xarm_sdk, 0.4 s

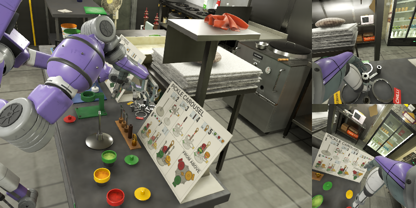R 541 -196 363, 0 0 -100, 100 0 0, 96, tips 15 -12 123, 23 106 124, 6 106 125, -10 40 66. L 660 322 26, 26 -39 -88, -88 -48 -5, 40, tips 15 -19 124, 24 -74 125, 6 -75 125, -10 -40 66. Base. Camera 454 -907 748, 19 85 -49, 98 -16 11
right.set_servo_cartesian([540.6, -195.8, 363.5, -179.8, 0.1, 90.1])
right.set_gripper_position(850)
right.move_thumb(15.0, -12.3, 123.0)
right.move_index(23.2, 105.5, 124.3)
right.move_middle(6.1, 106.3, 125.3)
right.move_ring(-10.0, 40.3, 66.1)
left.set_servo_cartesian([660.2, 322.5, 25.8, -177.0, -27.9, -63.0])
left.set_gripper_position(356)
left.move_thumb(15.3, -19.3, 124.0)
left.move_index(23.8, -74.3, 125.1)
left.move_middle(5.8, -74.5, 124.9)
left.move_ring(-10.3, -40.1, 66.0)
base.move(0.0, 0.0, 0.0)

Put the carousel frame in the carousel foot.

right.set_servo_cartesian([540.6, -195.8, 363.4, -179.8, 0.1, 90.1])
right.move_thumb(14.9, -12.0, 123.1)
right.move_index(22.6, 105.6, 124.2)
right.move_middle(5.4, 106.3, 125.3)
right.move_ring(-10.1, 40.2, 66.3)
left.set_servo_cartesian([660.2, 322.4, 25.9, -177.0, -27.9, -63.0])
left.set_gripper_position(125)
left.move_thumb(15.4, -29.8, 124.1)
left.move_index(23.8, -62.7, 125.2)
left.move_middle(5.8, -62.9, 125.0)
left.move_ring(-10.3, -40.2, 66.0)
base.move(-0.1, -0.2, 0.0)
